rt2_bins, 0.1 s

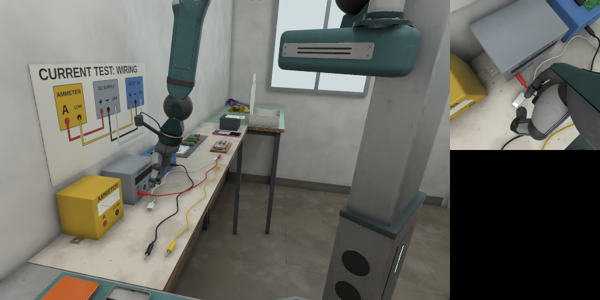R 366 393 66, -32 54 -78, 71 -40 -58, 11, tips 17 28 106, 18 66 108, 6 44 74. Base. Camera -238 698 412, 68 -65 -33, -68 -73 4

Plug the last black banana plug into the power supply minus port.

0 123 132 127 129 122 141 224 128 128 128 128 128 128 128 128 128 128 128 128
